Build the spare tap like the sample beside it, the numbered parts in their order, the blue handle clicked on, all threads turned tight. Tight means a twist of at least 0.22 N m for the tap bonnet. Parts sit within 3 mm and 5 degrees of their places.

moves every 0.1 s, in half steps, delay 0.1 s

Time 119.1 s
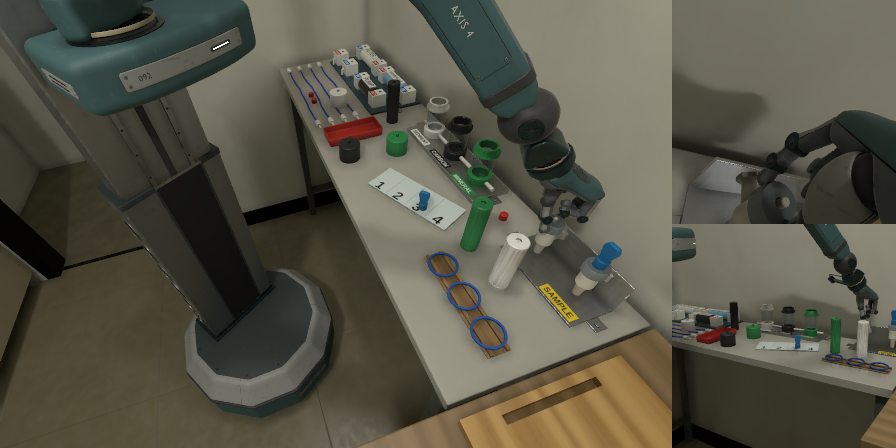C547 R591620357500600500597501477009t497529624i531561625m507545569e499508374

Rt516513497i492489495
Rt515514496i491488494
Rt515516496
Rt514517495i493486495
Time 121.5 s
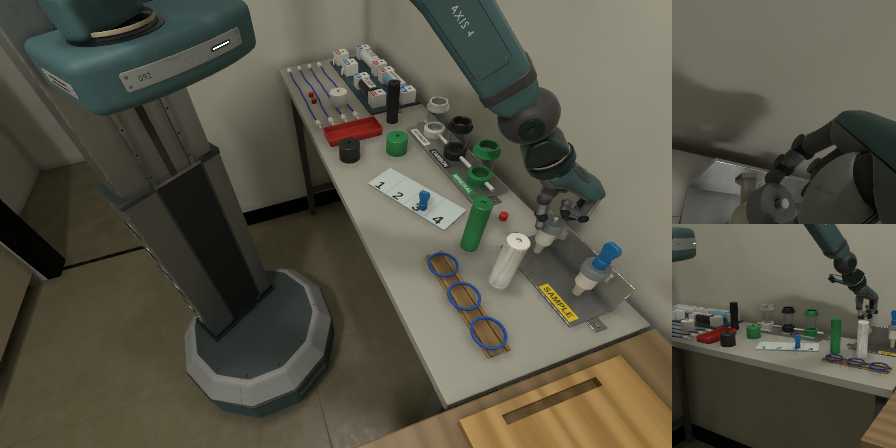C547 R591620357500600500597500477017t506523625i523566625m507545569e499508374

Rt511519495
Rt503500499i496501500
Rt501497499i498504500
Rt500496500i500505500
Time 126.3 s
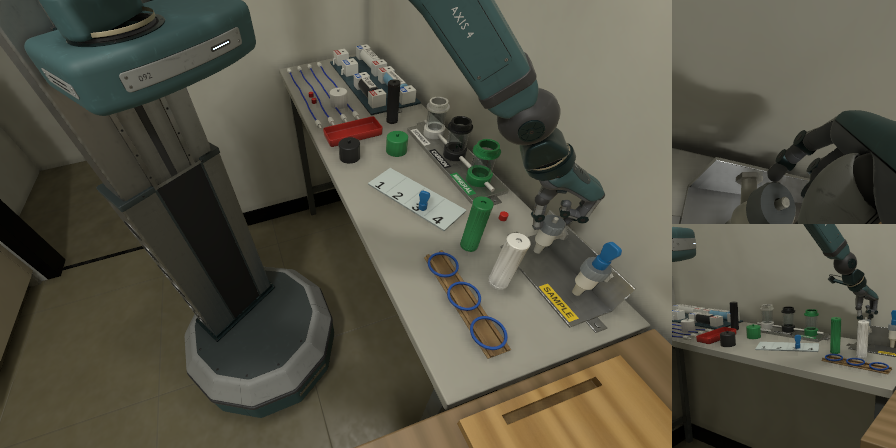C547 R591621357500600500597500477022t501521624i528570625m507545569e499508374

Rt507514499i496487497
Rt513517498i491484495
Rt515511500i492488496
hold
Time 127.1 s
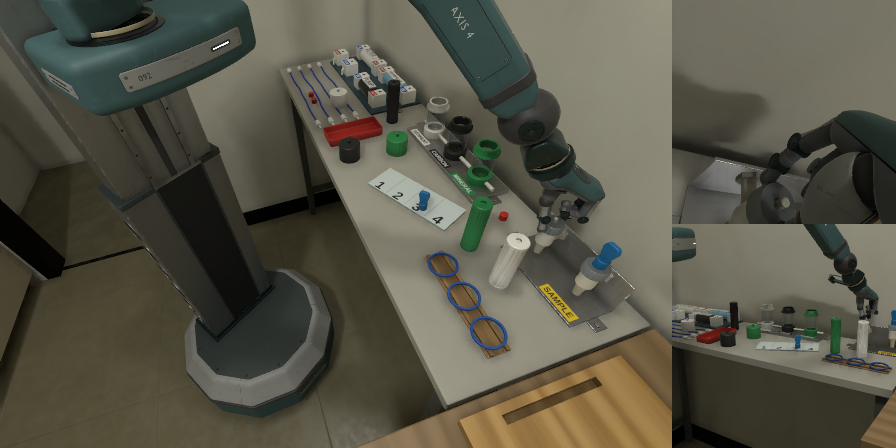C547 R591621357500600500597500477013t500526625i528563625m507545569e499508374

Rt516516496i493487495
Rt515517495i494486495
Ri496485495
Rt505500499i496501499
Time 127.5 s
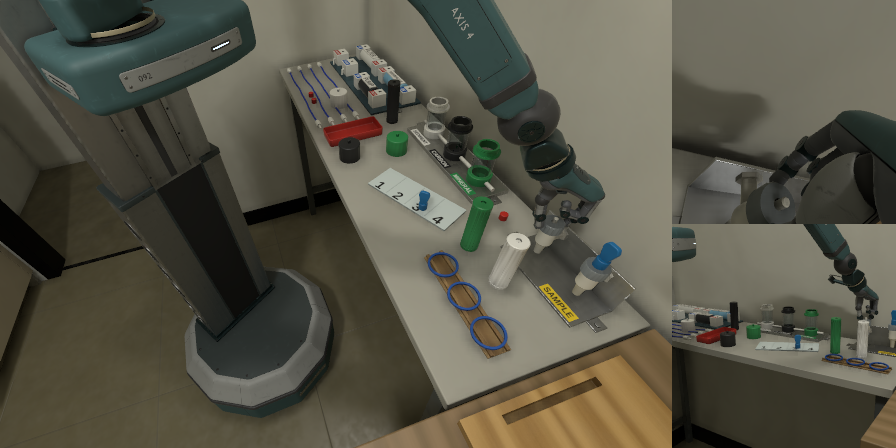C547 R591621357500600500597500477019t510522625i519568625m507545569e499508374

Rt503498500i498504500
Rt501497500i499505500
Rt497498500i503503500
Rt489500500i510500500
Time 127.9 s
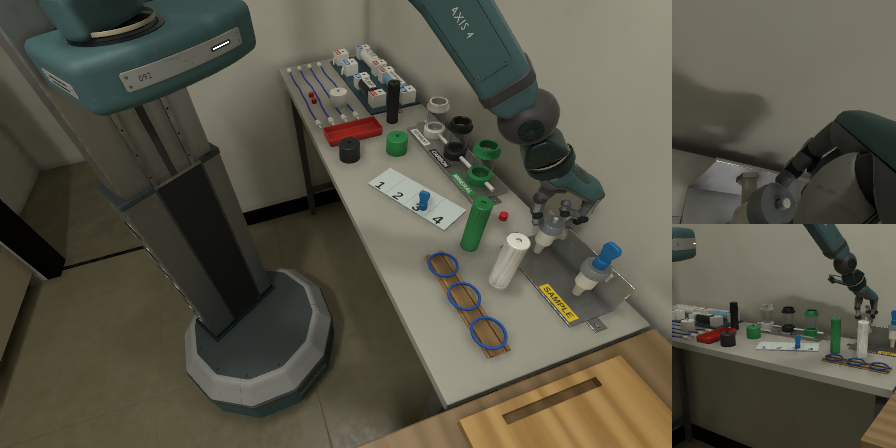C547 R591621357500600500597500477024t514519624i515572625m507545569e499508374

Rt483505500i516494500
Rt483509499i515491500
Rt491510500i508491500
Rt502513500i499489499
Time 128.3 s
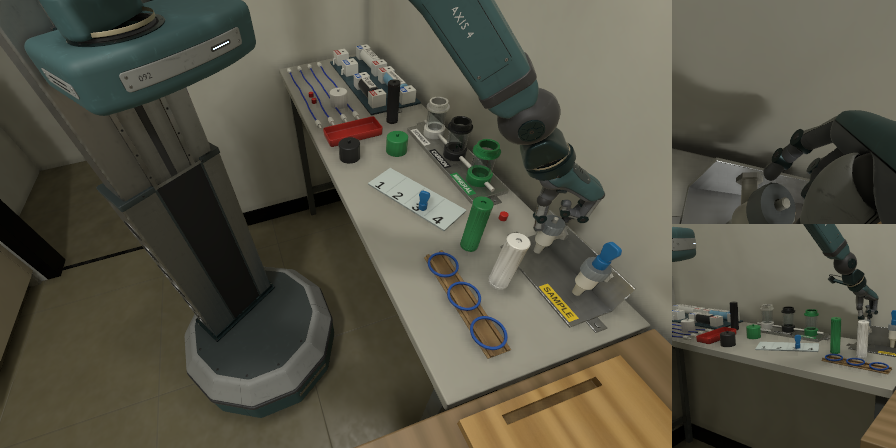C547 R591621357500600500597500477021t500521625i529570625m507545569e499508374

Rt511516499i493485496
Rt513517498i491485495
Rt515510500i492488496
Rt515510499
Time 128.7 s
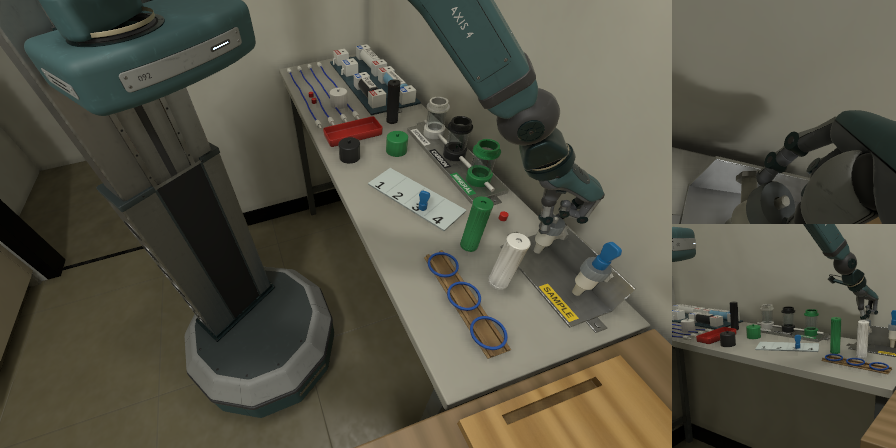C547 R591621357500600500597500477008t496530624i532561625m507545569e499508374

Rt515511498i492489495
Rt516513497i492489494
Rt516514496i492488494
Rt515516496i492487495
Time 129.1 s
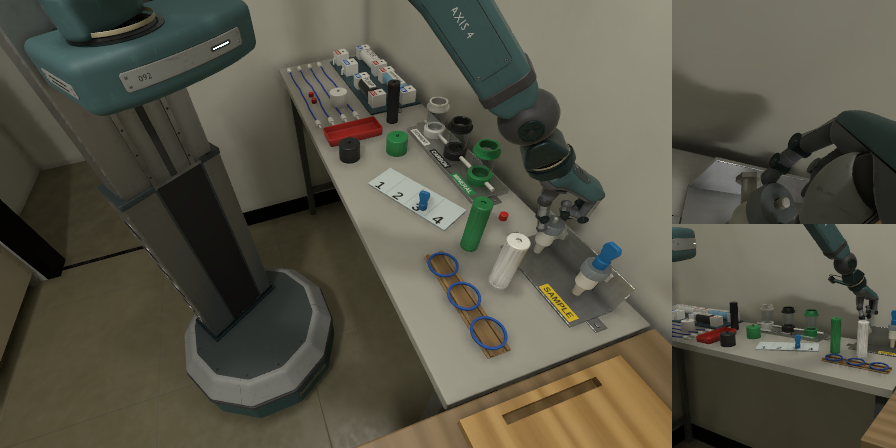C547 R591621357500600500597500477014t502525624i527564625m507545569e499508374

Rt515517495i493486495
Ri494485495
Rt510519495
Rt502499499i497503500
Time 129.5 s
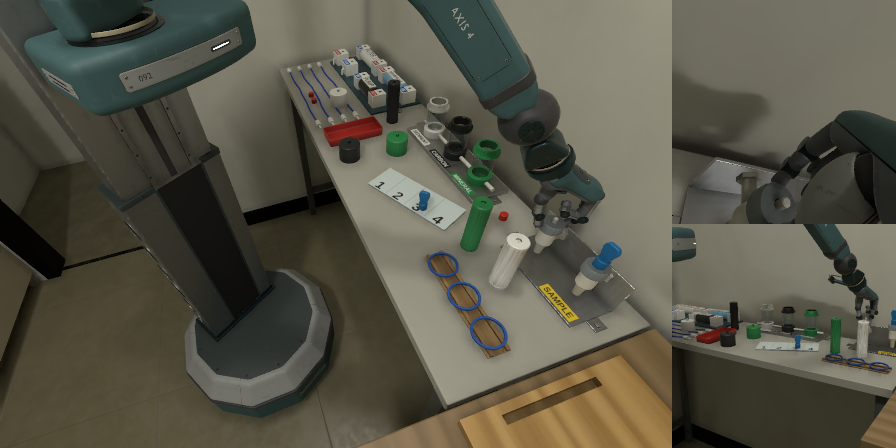C547 R591621357500600500597500477020t512521624i517568625m507545569e499508374

Rt501496499i500505500
Rt499497500i502505500
R500500500t493499500i508502500
Rt485504500i514497500
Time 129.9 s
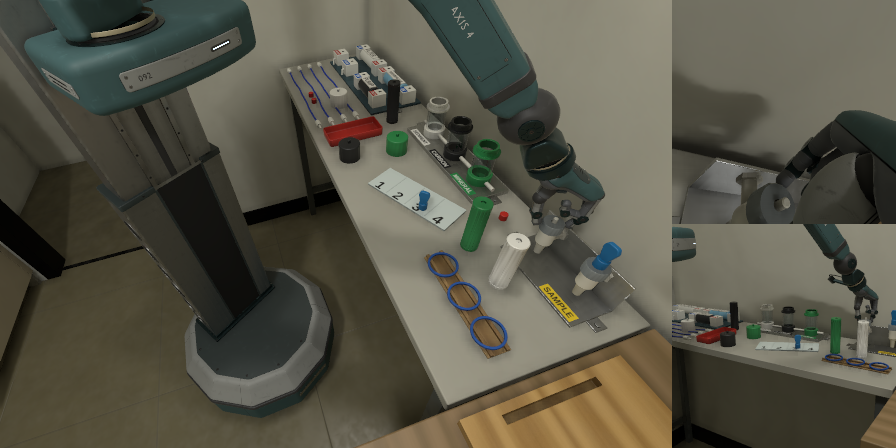C547 R591621357500600500597500477024t515519624i515572625m507545569e499508374

Rt482508500i517492500
Rt486510500i511491500
Rt497511500i503490499
Rt508515499i494486497
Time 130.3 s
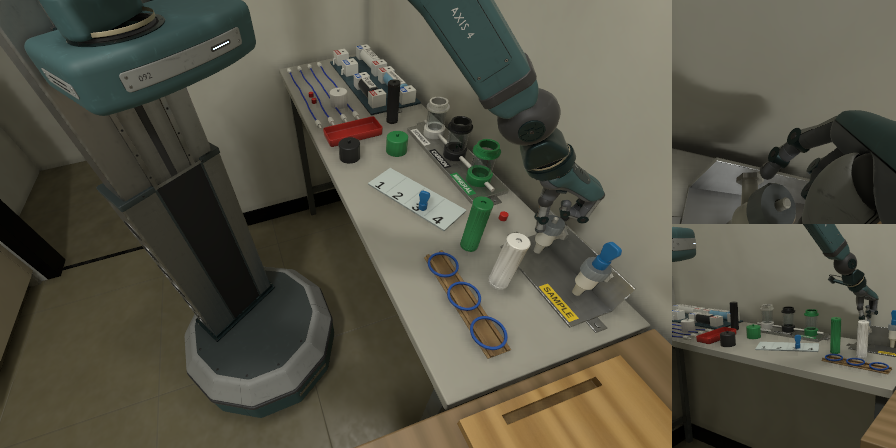C547 R591621357500600500597500477016t495524624i533566625m507545569e499508374

Rt513517499i491484496
Rt515511500i493489497
Ri493489496
Rt515511498i492489495
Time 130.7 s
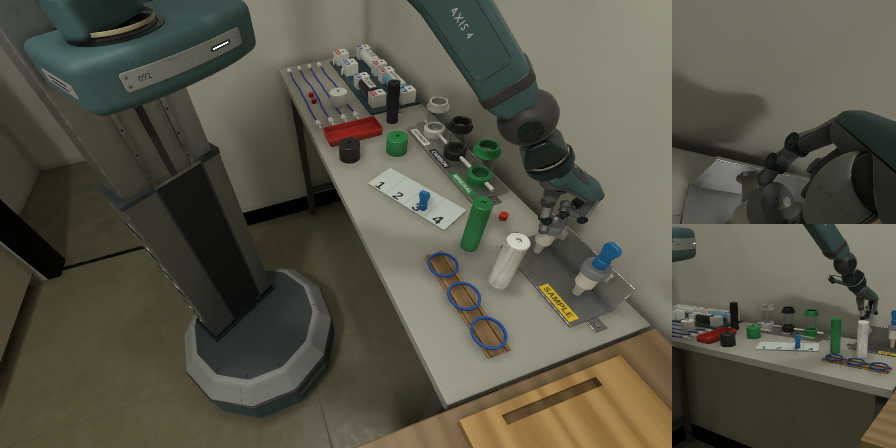C547 R591621357500600500597500477008t497529624i531560625m507545569e499508374

Rt515513497i491489495
Rt516514497i491489495
Rt516515496i492488495
Rt515517496i493487495
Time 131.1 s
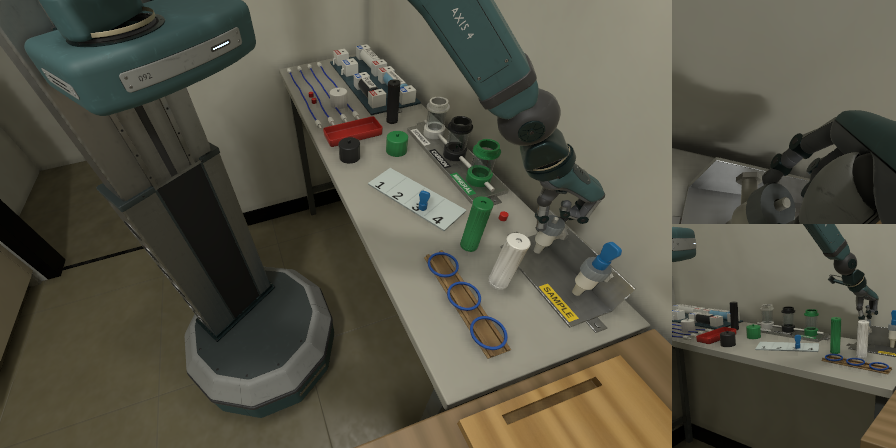C547 R591621357500600500597500477015t502524624i527563625m507545569e499508374

Rt513518495i494486495
Rt511519495
Rt504500499i497502500
Rt501497499i499504500
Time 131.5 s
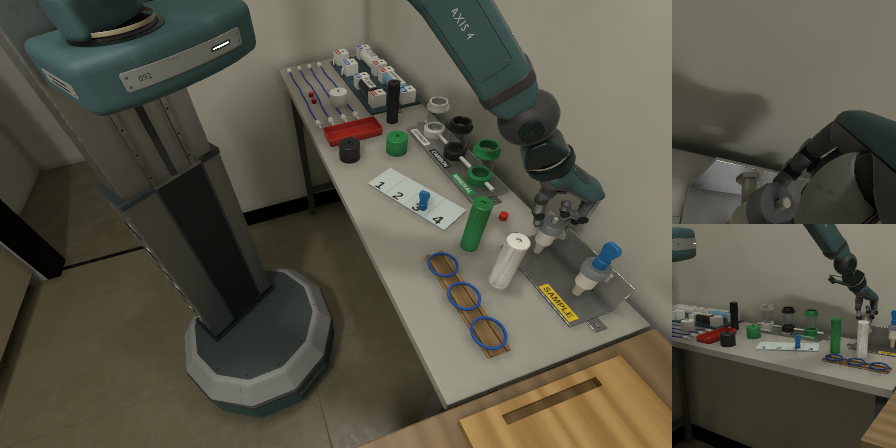C547 R591621357500600500597500477020t513522625i516568625m507545569e499508374

Rt500497499i500505500
R499500498t496498500i505503500
Rt488501500i512499500
Rt483506500i517494500
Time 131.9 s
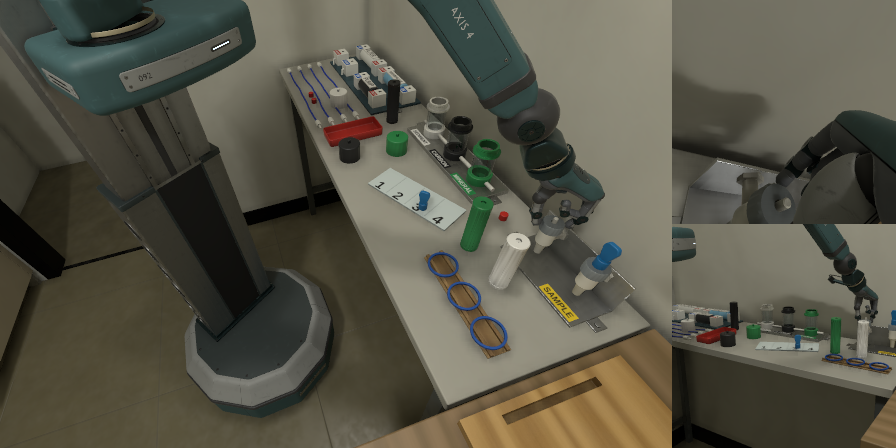C547 R591621357500600500597500477025t514519624i515572625m507545569e499508374

Rt484510500i514491500
Rt493511500i506491499
Rt504513500i497488498
Rt512516499i492485496
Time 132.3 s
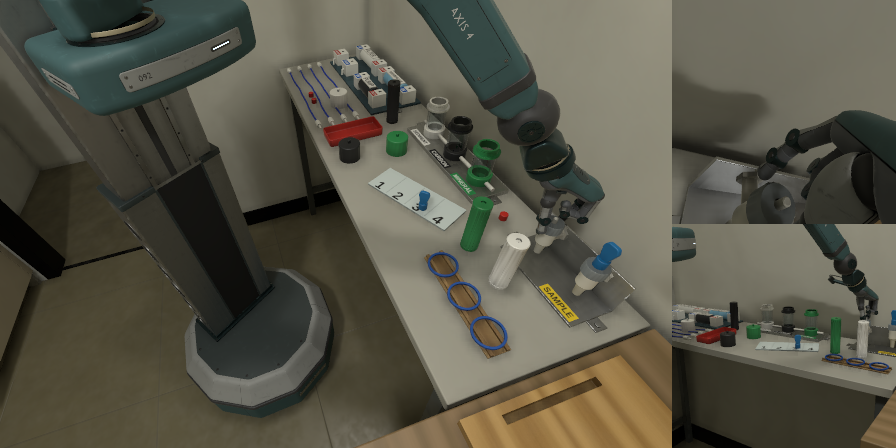C547 R591621357500600500597500477013t494526624i534564625m507545569e499508374

Rt515512500i492487497
Ri492488496
Rt514511499
Rt515512498i492488495
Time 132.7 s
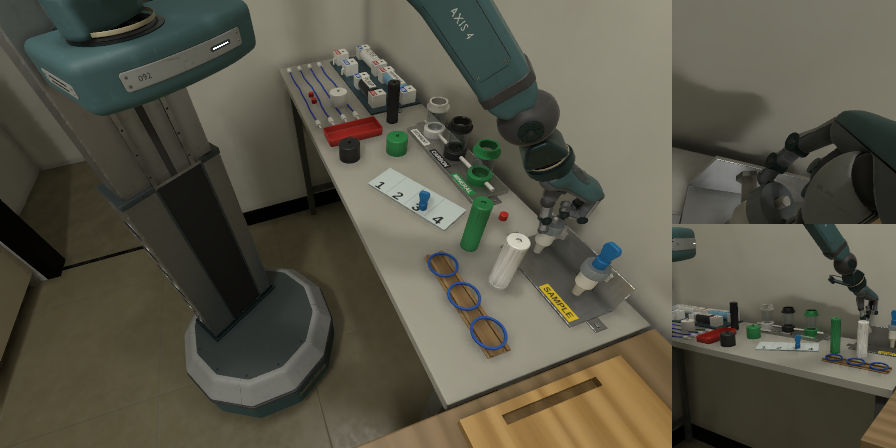C547 R591621357500600500597500477010t499528625i531561625m507545569e499508374

Rt515513497i491489495
Rt516514496i491488494
Rt515516495i492487494
Rt514518495i494486495
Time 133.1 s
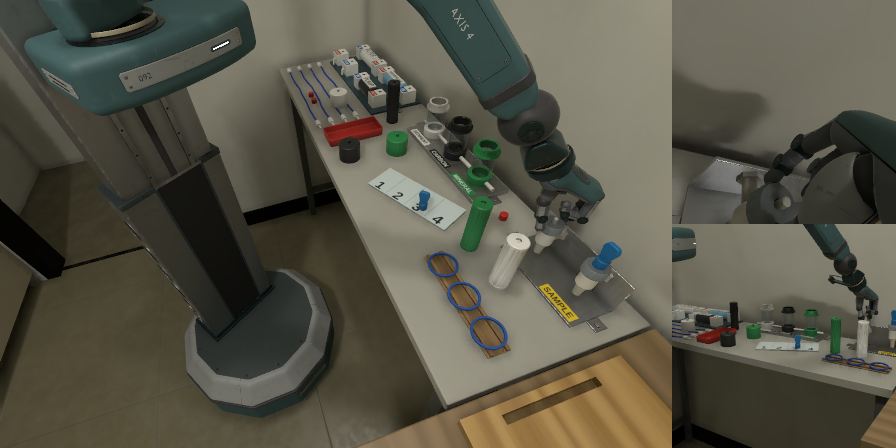C547 R591621357500600500597500477017t505523625i524566625m507545569e499508374

Ri496485495
Rt504501499i496501500
Rt502498499i498503500
Rt501497499i499505500
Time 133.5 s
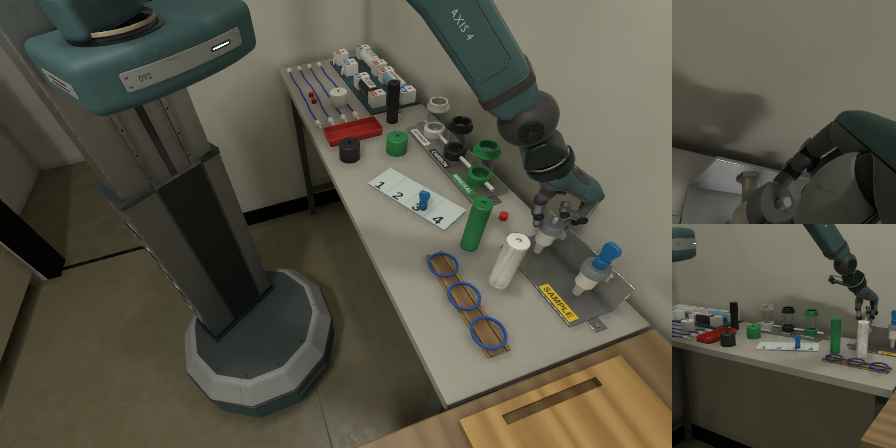C547 R591621357500600500597500477021t514521625i516569625m507545569e499508374

Rt498498500i502503500
Rt491500500i509501500
Rt484505500i515496500
Rt482509500i516492500
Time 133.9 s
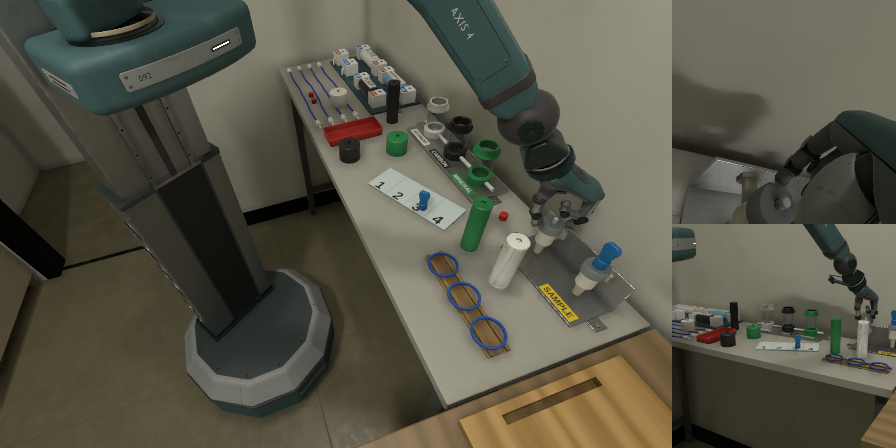C547 R591621357500600500597500477026t511518624i519573625m507545569e499508374

Rt489510500i510491500
Rt500512500i501489499
Rt509515499i493485496
R500500500t513516498i491484495
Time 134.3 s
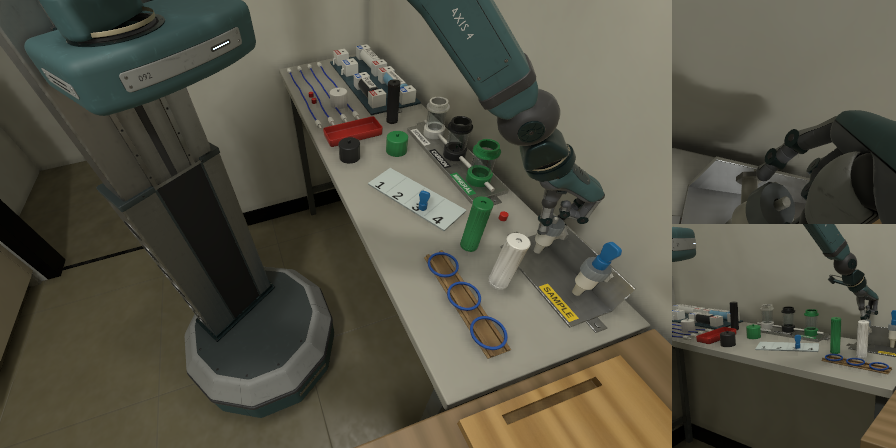C547 R591621357500600500597500477013t494527624i534564625m507545569e499508374

Rt515511500i492488496
Rt515510500
Rt515511498i491489495
Rt515512498i491489495
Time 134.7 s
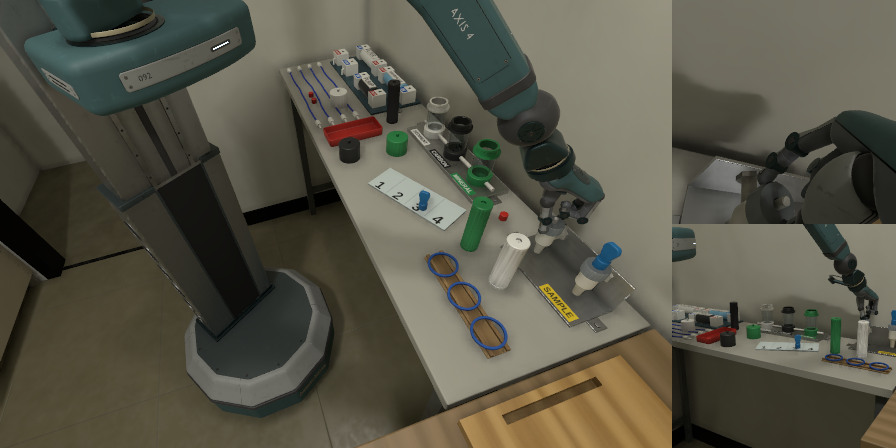C547 R591621357500600500597500477010t498528625i531561625m507545569e499508374

Rt516513496i491488494
Rt516515496i492487495
Rt516516496i494486495
Rt514518495i495485495
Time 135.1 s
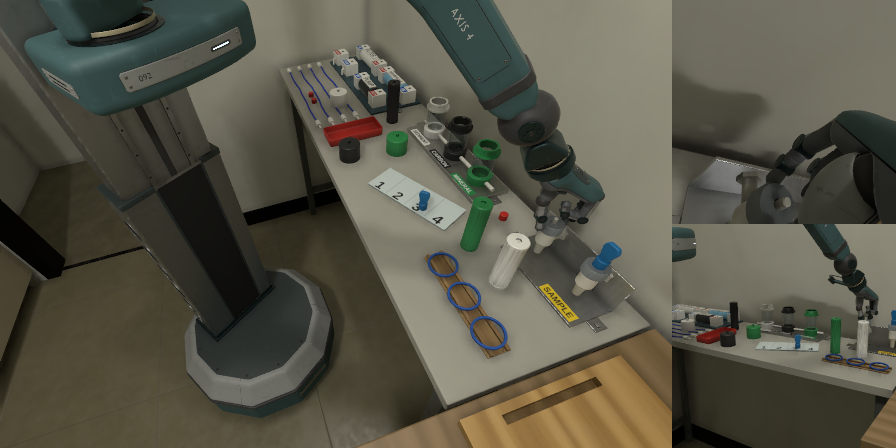C547 R591621357500600500597500477018t505523624i522566625m507545569e499508374

Rt511519495
Rt503500499i496502500
Rt501497499i499505500
Rt500497500
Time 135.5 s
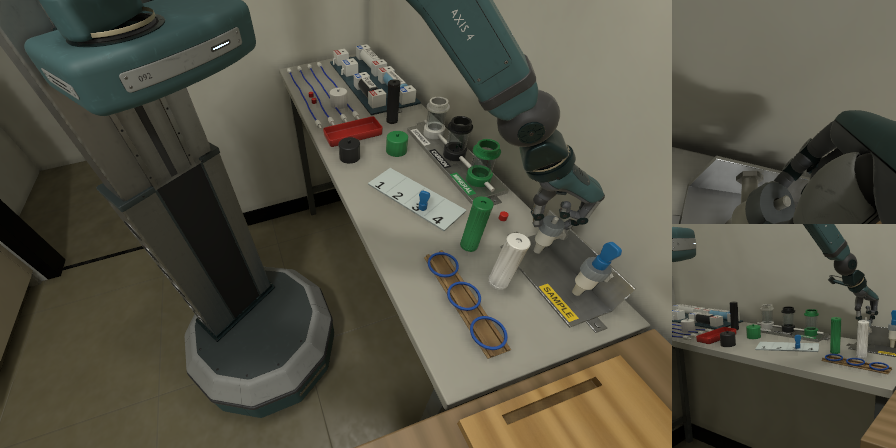C547 R591621357500600500597500477021t514521624i515569625m507545569e499508374

R500500500t494499500i506502500
Rt486502500i513498500
Rt482507500i517493500
Rt485509500i513492500
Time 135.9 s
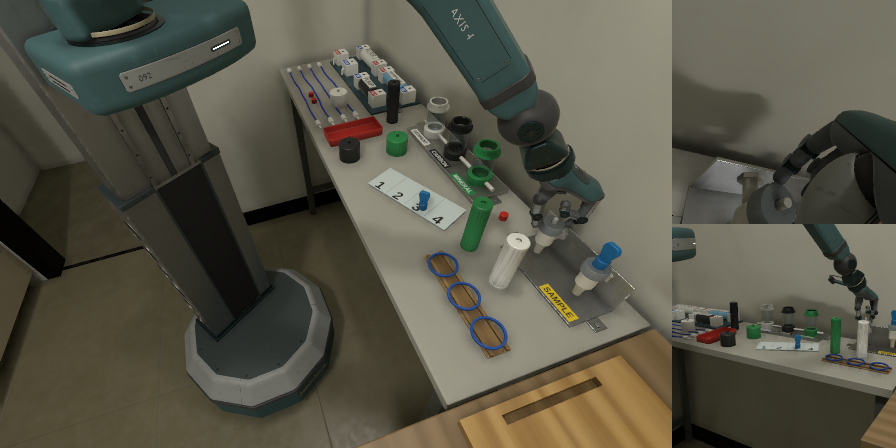C547 R591621357500600500597500477025t508519624i522572625m507545569e499508374

Rt496511500i505490499
Rt506514500i496487498
Rt513517499i492484496
Rt515512499i492488496
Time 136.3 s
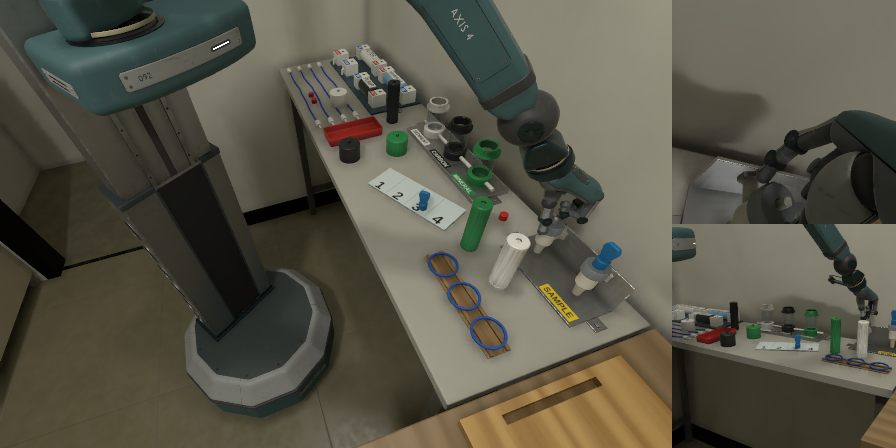C547 R591621357500600500597500477011t495528624i533562625m507545569e499508374

Rt515511499
Rt515511499i492489496
Rt515513498i492489495
Rt515514497i491489495
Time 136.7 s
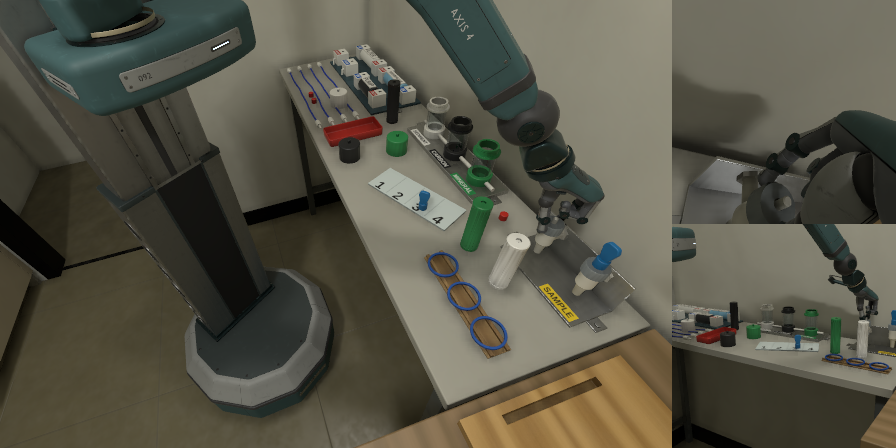C547 R591621357500600500597500477012t499526625i530561625m507545569e499508374

Rt516515496i491488494
Rt515516495i492487494
Rt514518495i494486495
Rt512519495
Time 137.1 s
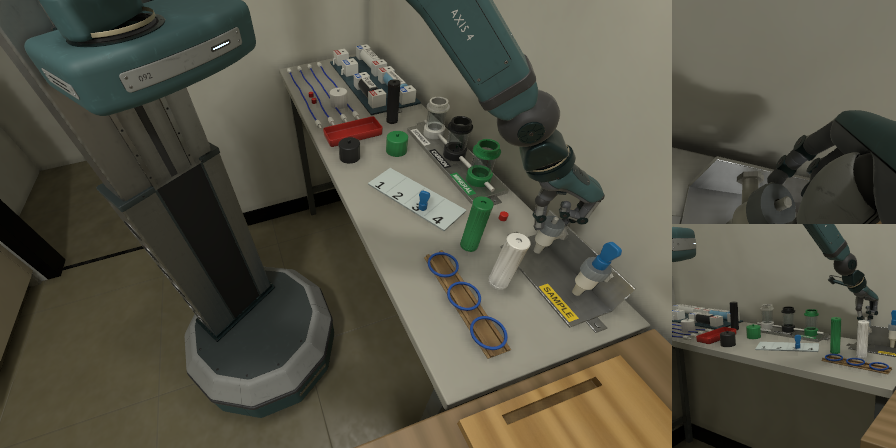C547 R591621357500600500597500477018t506522625i522566625m507545569e499509374

Rt504501499i497501500
Rt502498499i499504500
Rt500497500i499505500
Rt497498500i503503500
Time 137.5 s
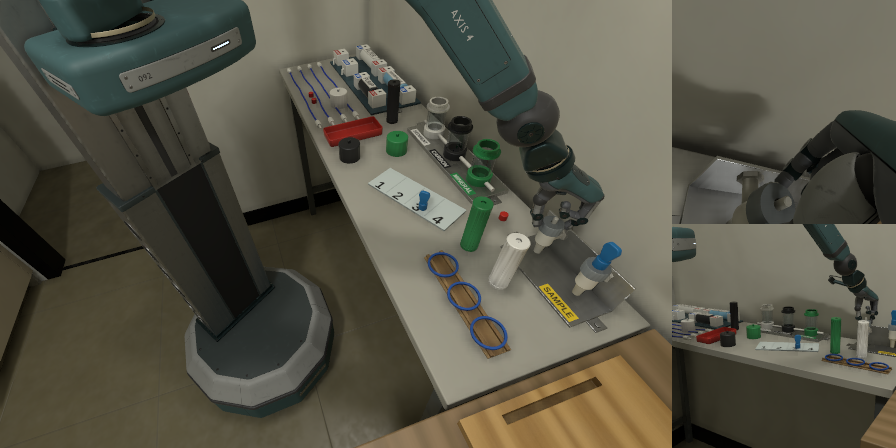C547 R591621357500600500597500477023t514520624i515570625m507545569e499509374

Rt489501500i510500500
Rt483506500i516495500
Rt483509500i516492500
Rt491510500i508491500
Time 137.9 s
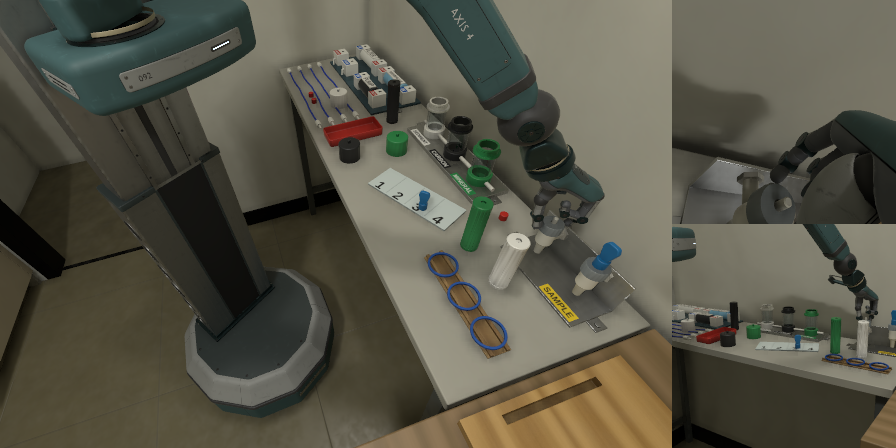C547 R591621357500600500597500477025t507519624i522572625m507545569e499508374

Rt502512499i499488498
Rt511516499i492485496
Rt513517498i491485495
Rt515511500i493489496
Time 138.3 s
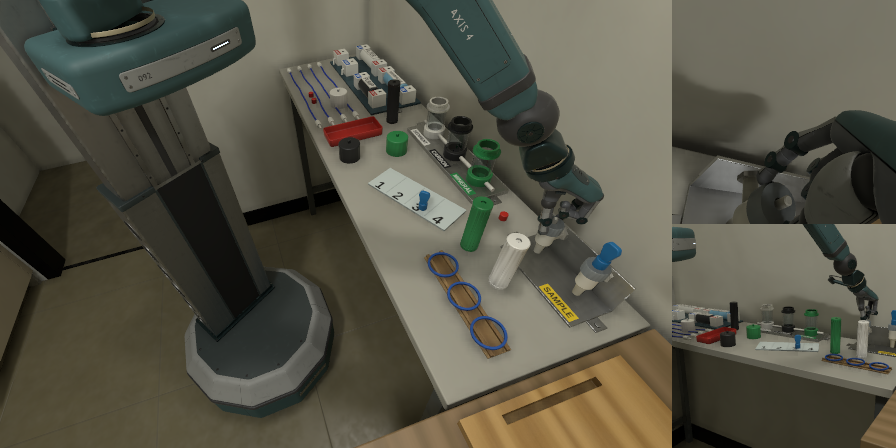C547 R591621357500600500597500477008t496529624i532560625m507545569e499508374

Rt515511499i493489496
Rt516511498i493489495
Rt516513497i492489495
R500500500t516514497i491489495
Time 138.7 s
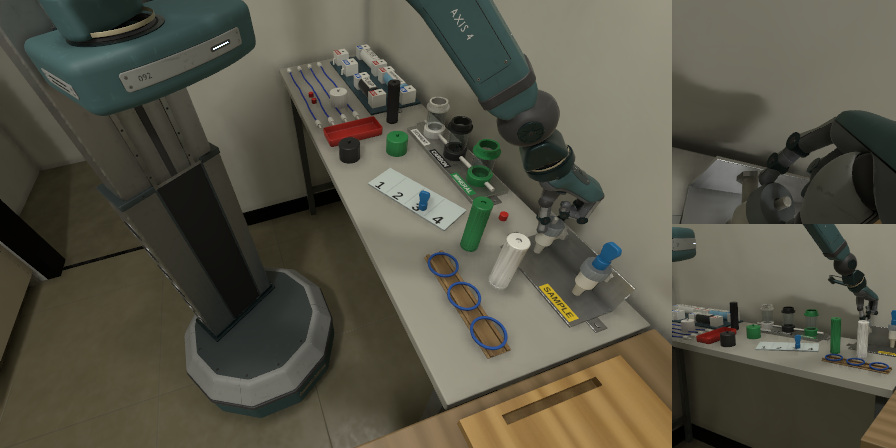C547 R591621357500600500597500477011t499527625i530561625m507545569e499508374

Rt516515496i491488495
Rt515517495i493487495
Ri495485495
Rt510519495
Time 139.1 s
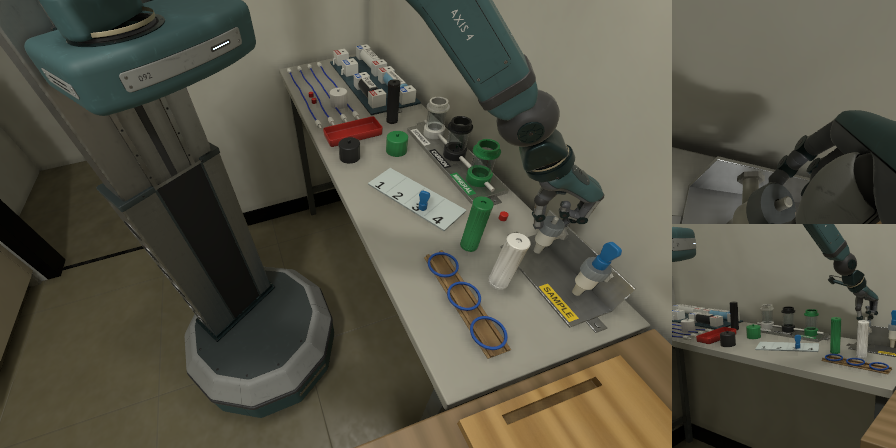C547 R591621357500600500597500477019t509522625i521567625m507545569e499509374

Rt502499499i497503500
Rt500496499i499505500
Rt498497500i501505500
Rt491499500i507502500
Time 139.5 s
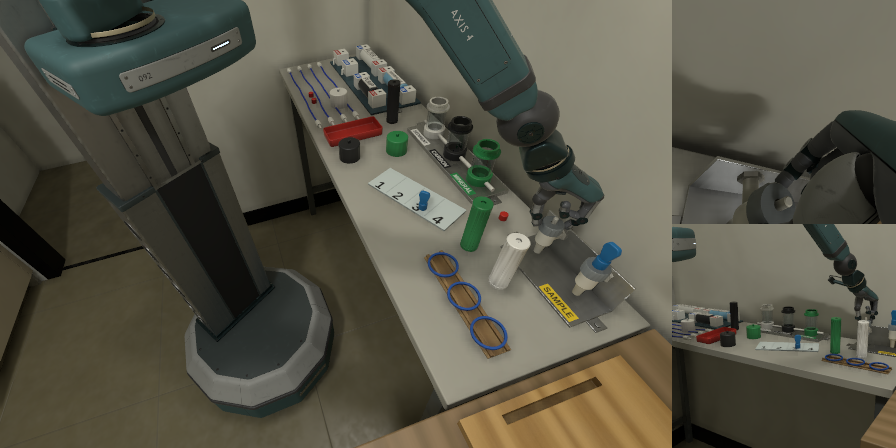C547 R591621357500600500597500477022t515520624i515570625m507545569e499509374

Rt484504500i514497500
Rt482508500i517492500
Rt488510500i512491500
Rt498511500i503490499
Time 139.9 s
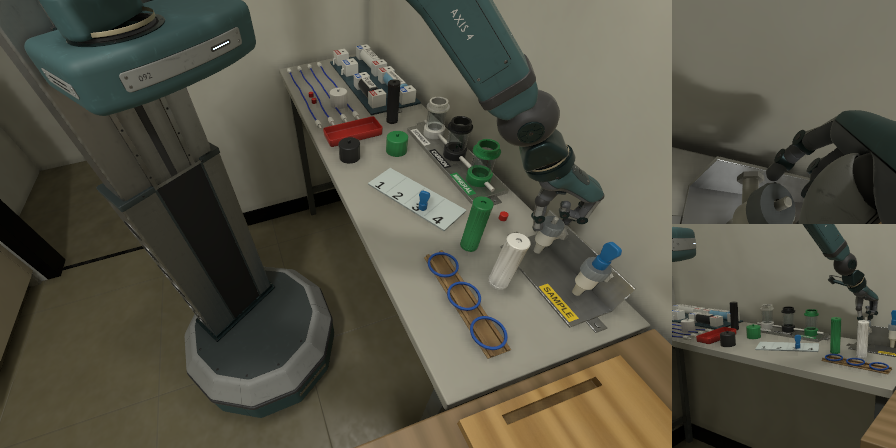C547 R591621357500600500597500477021t500521624i529570625m507545569e499509374

Rt508515499i494486497
Rt513517498i491484495
Rt515511500i492488496
Ri492489496
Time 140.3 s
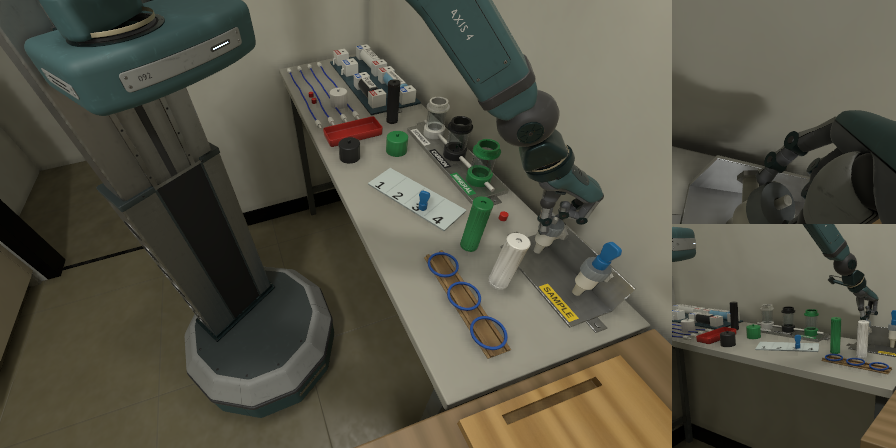C547 R591621357500600500597500477008t497530624i532560625m507545569e499508374

Rt515511499i492489496
Rt515512497i492489495
Rt516513497i492489495
Rt516515496i491488495
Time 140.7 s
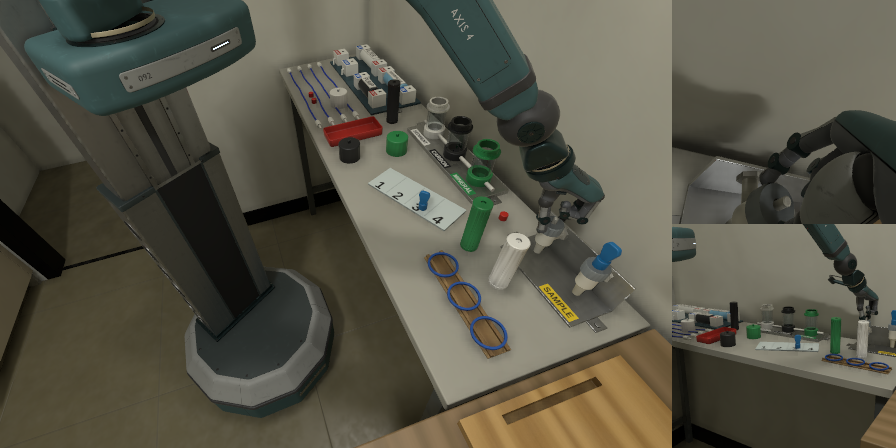C547 R591621357500600500597500477012t500526625i529562625m507545569e499508374

Rt516516496i492487495
Rt514517495i493485495
Rt512518495i496484495
Rt504500499i497501500
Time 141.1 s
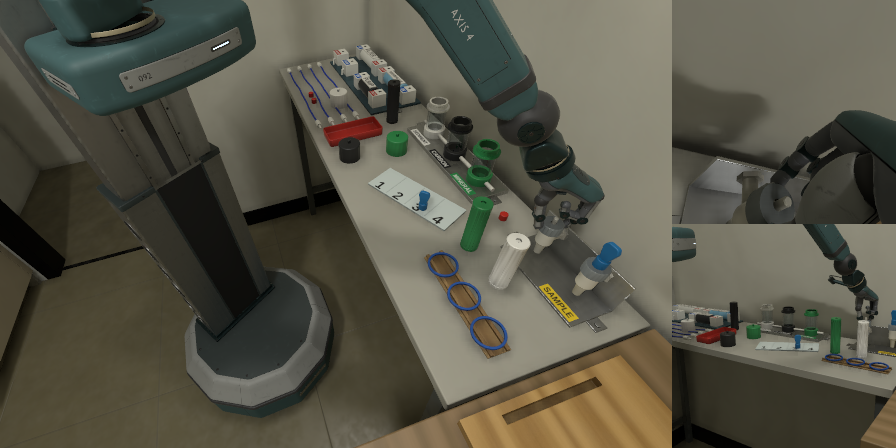C547 R591621357500600500597500477019t511522625i518568625m507545569e499509374

Rt502497500i500504500
Rt500497500i501505500
R499500498t495498500i505503500
Rt488501500i512499500
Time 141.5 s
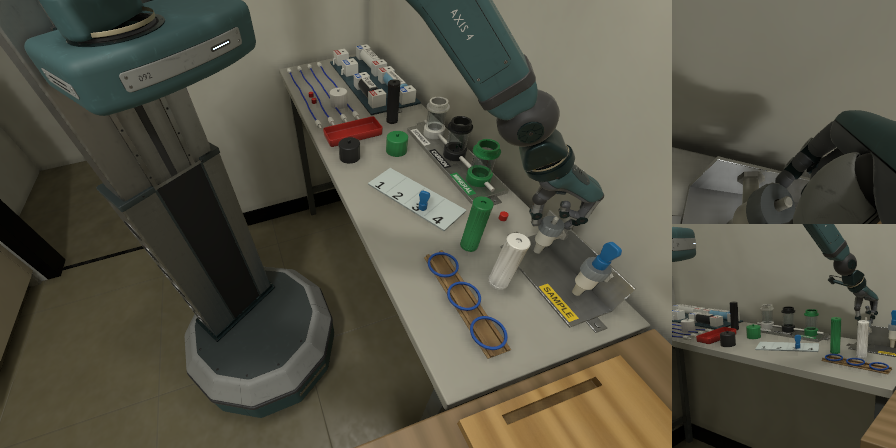C547 R591621357500600500597500477024t515519624i515571625m507545569e499509374

Rt482506500i516494500
R500500500t483509500i514491500
Rt492511499i506491499
Rt504514500i497488498
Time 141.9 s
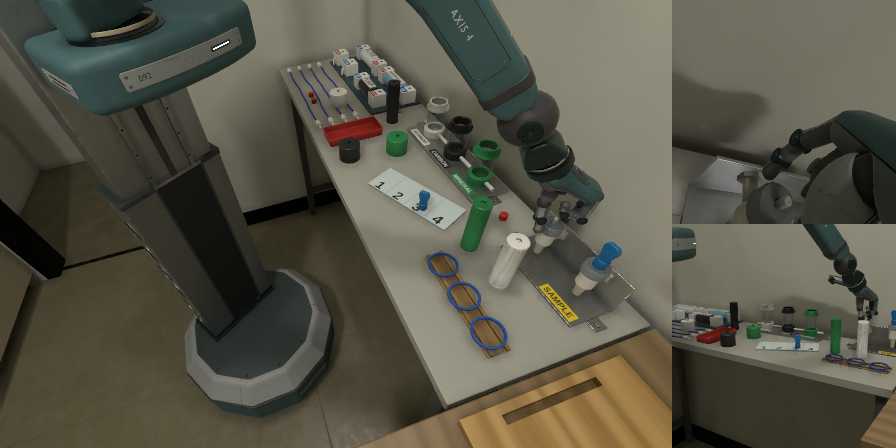C547 R591621357500600500597500477019t497523625i532568625m507545569e499509374

Rt512516499i492484496
Rt516512500i493488496
Ri493489496
Rt515511499i492489496
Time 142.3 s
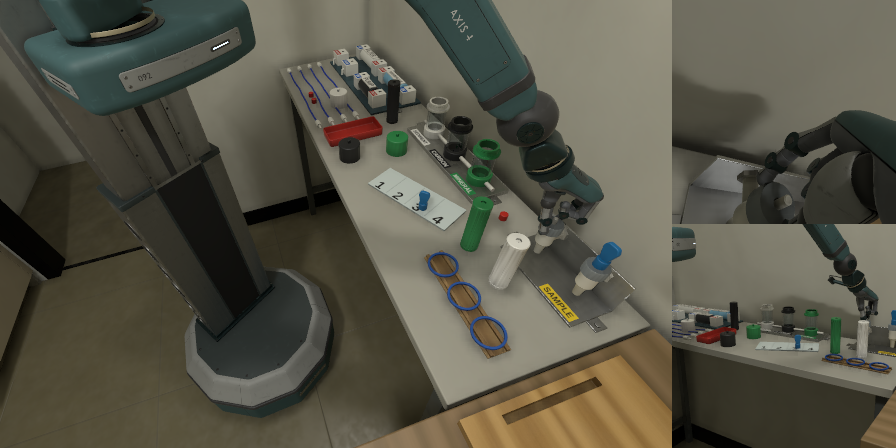C547 R591621357500600500597500477008t497529624i532560625m507545569e499509374

Rt515512498i492489495
Rt515513497i491489495
Rt516514496i491488495
Rt516516496i492487495
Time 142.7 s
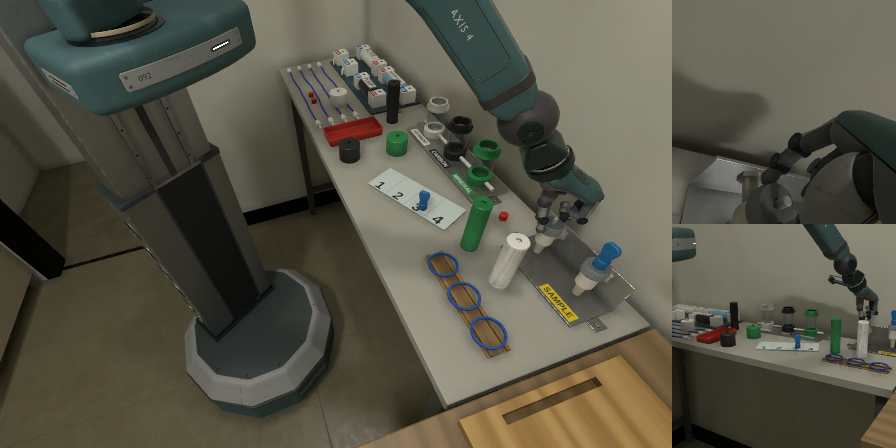C547 R591621357500600500597500477014t501525625i527564625m507545569e499509374

Rt515517495i494486495
Ri496485495
Rt505501499i496501499
Rt502498500i498503500
